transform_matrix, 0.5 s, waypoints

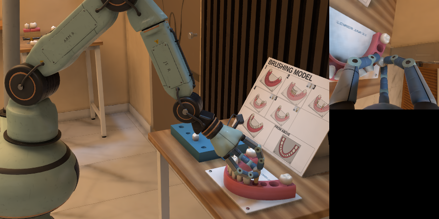R 505 -369 96, 61 -46 -64, -26 -88 38, 16, tips 0 -20 146, 7 4 142, -18 10 146. Base. Camera -80 -1207 658, 33 87 -36, 93 -36 -2
matrix: 0.746 -0.262 0.612 0.505 0.067 -0.885 -0.461 -0.369 0.662 0.385 -0.643 0.096; gripper: 0.016; thumb: 0.000 -0.020 0.146; index: 0.007 0.004 0.142; middle: -0.018 0.010 0.146
base: 0.000 0.000 0.000

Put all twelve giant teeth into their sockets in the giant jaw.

matrix: 0.746 -0.263 0.612 0.504 0.067 -0.884 -0.462 -0.368 0.663 0.386 -0.642 0.092; gripper: 0.001; thumb: 0.000 -0.009 0.142; index: 0.006 0.003 0.141; middle: -0.007 -0.003 0.139
